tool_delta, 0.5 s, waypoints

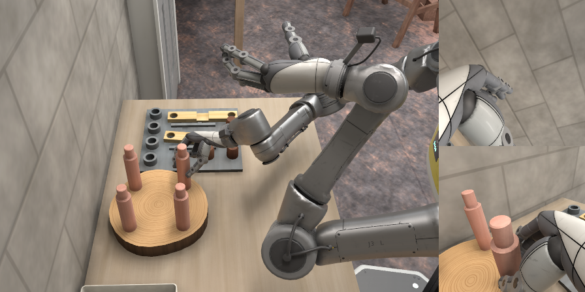R -98 905 863, -50 75 -43, -66 -1 75, 29, tips 15 27 134, 26 71 135, 5 73 135, -11 46 60. L 69 419 718, -44 -11 89, 88 -24 41, 104, tips 9 10 133, 25 -112 135, 6 -113 135, -11 -113 131. Camera 1024, 0 69 72, 100 0 0

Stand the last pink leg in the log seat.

R499500483500500500504t500498499i500502500m500503500r500499500 L500500500500500500500
